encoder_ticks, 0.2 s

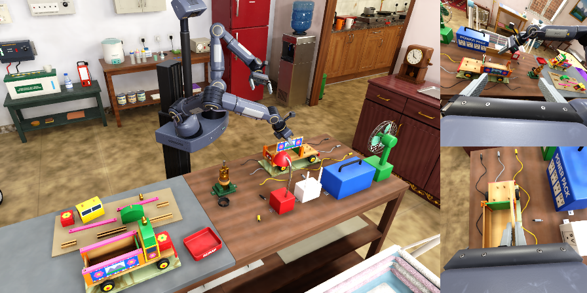R joints 10 54 35 80 141 -34 -21, 629 -22 186, 34 46 -82, 80 -60 0, 5. L joints 29 -10 0 130 60 60 78, 369 193 357, 54 -74 -40, -68 -66 31, 110. Torso joints 545. Base. Camera 961 -1371 995, -42 74 -53, 87 49 0
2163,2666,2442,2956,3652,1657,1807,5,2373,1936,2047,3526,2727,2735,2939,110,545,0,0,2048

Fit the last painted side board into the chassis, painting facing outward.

2158,2674,2436,2945,3649,1645,1807,0,2373,1937,2047,3526,2727,2735,2939,110,545,0,0,2048
